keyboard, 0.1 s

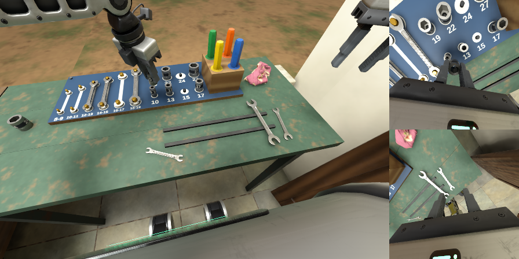R 339 173 297, 0 100 0, 95 0 -32, 43. L -137 281 402, 11 98 17, 84 0 -55, 24. Base. Head -12 55. Camera 388, 0 82 57, 100 0 0

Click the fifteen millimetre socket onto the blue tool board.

L> d22 w9 x10
